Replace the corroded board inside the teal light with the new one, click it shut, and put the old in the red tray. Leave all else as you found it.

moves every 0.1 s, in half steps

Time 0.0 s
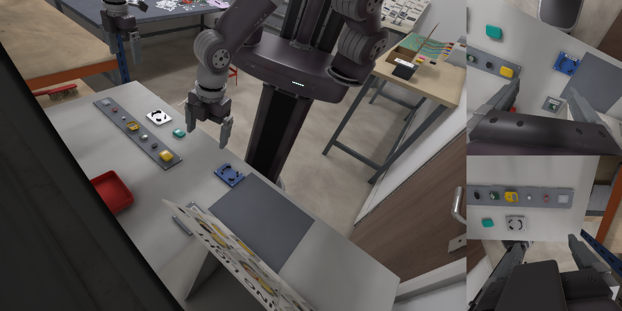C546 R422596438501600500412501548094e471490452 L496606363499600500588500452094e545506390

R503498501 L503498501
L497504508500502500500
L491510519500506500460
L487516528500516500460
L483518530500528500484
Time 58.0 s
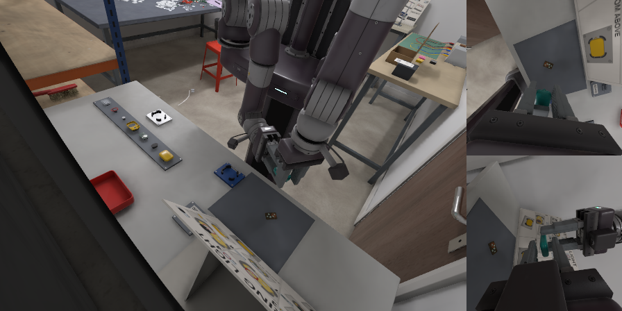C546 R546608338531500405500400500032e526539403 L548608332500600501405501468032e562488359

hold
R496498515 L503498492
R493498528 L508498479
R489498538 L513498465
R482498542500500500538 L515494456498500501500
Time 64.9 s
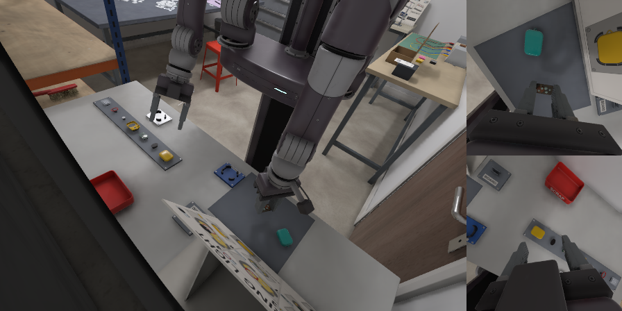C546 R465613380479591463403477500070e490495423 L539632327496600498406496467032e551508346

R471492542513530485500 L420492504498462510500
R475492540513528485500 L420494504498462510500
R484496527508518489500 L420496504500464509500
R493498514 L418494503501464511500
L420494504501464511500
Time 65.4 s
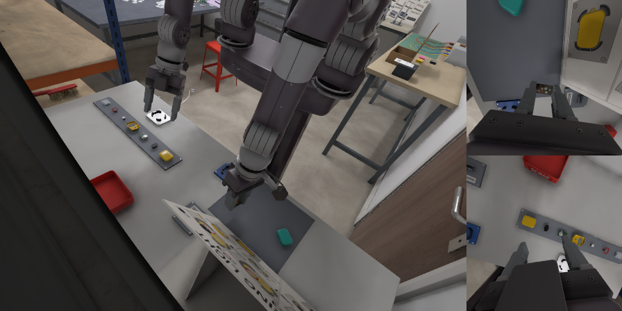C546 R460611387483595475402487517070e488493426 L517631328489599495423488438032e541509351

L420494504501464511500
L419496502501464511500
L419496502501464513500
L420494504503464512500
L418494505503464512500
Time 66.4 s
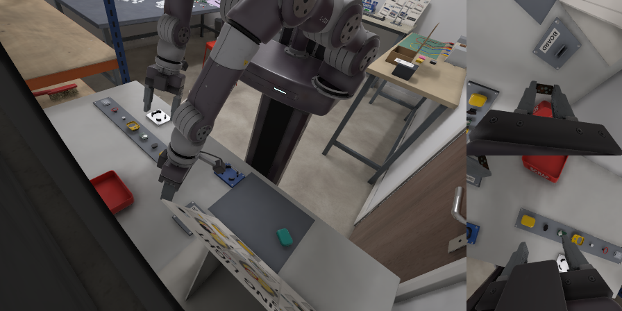C546 R460611388482595475402486517070e487493427 L474629330475596488481483403032e525519361

L420494504504466514500
L420496504506466513500
L422496503507466514500
L422494503507466514500
L422494503507466514500
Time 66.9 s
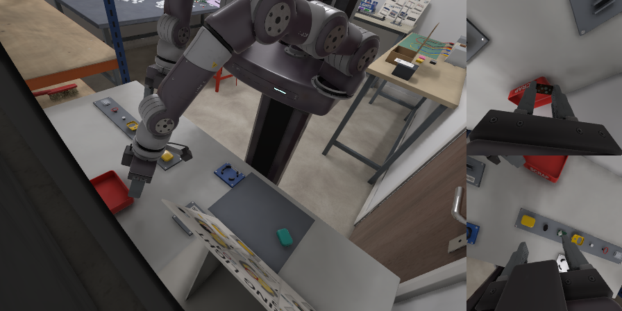C546 R460611388482595475402486517070e488493427 L453628331468594485514489402032e518529365

L422498503508466516500
L426502502509468515500
L441510501508472512500
L463516502505480511500
L485514500502488508500
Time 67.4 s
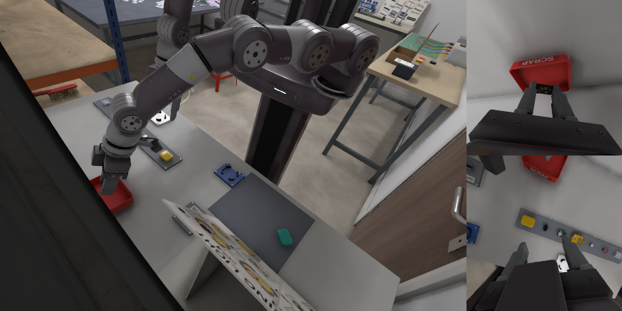C546 R459612388482595475402487517070e488493427 L436630332463591483541499409032e513545368

hold
L502498499
hold
hold
L503498501
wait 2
L504498500
hold
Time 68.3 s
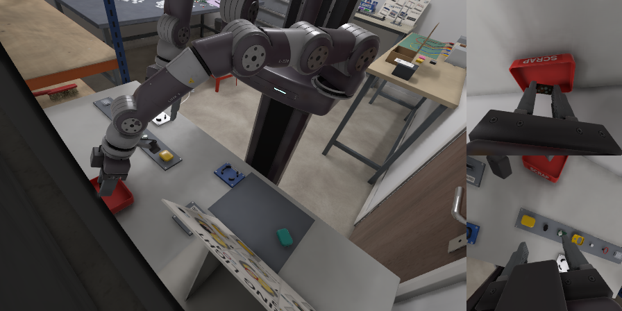C546 R460612388482595475402487517070e488493427 L435631332462590482542500409032e513546368

hold
hold
L503508501
L501518502
L501528502
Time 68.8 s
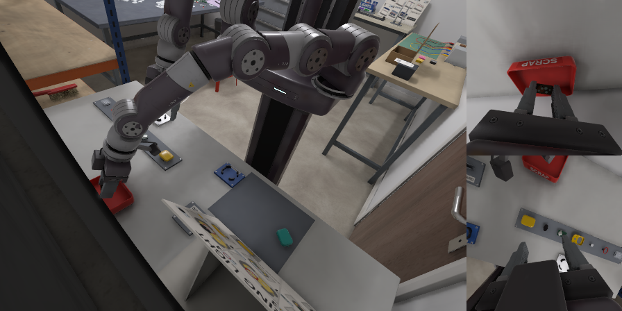C546 R460611388482595475402486517070e488493427 L435634332462591482542500409032e513548368

L499532503500502500500
L502530504
L502520504500500500510
L501510502
hold
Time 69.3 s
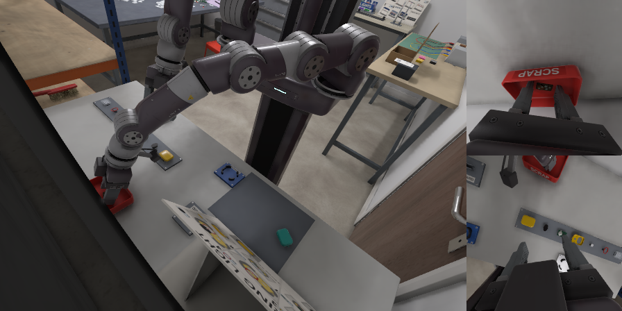C546 R460611388482595475402486517070e488493427 L434639332462591482542500409042e513556369

hold
hold
hold
L504486500
L505470502
L508452503
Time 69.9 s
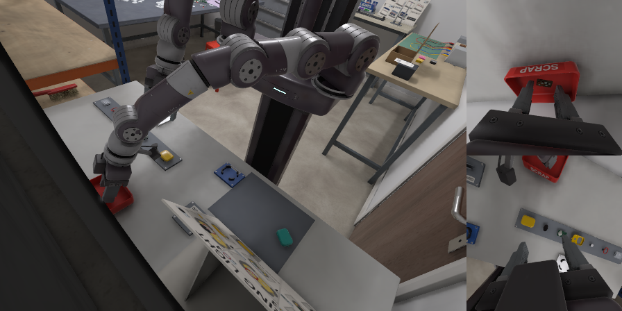C546 R459612388482595475402487517070e488493426 L434636332462591482542500409042e513553368

R503498501 L517442508500500500528
L531432514
L544428519
L553430524
L555438523
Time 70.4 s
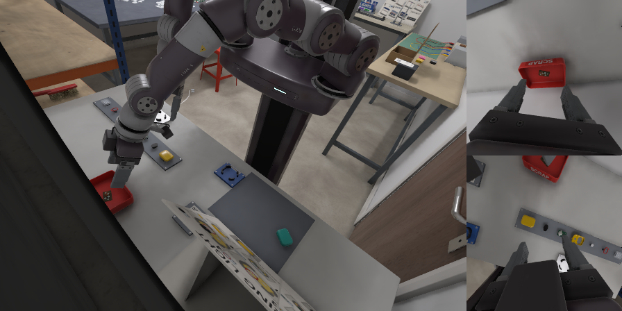C546 R460612388483595475402487517070e488493427 L444619337461590482542500409070e516527370

L550450521
L540460519
L523476511
hold
hold
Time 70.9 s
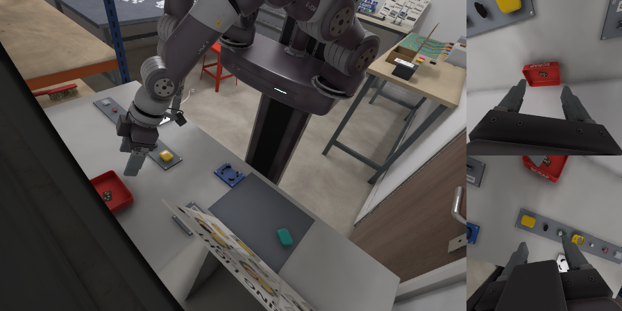C546 R460612388482595475402487517070e488493427 L450612340462591482542500409070e521515372

hold
hold
hold
hold
hold
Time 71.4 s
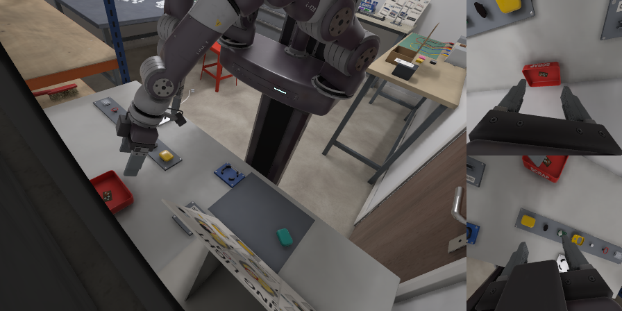C546 R460612388482595475402486517070e488493427 L450612340462591482542500409070e521515372

L503498501
hold
hold
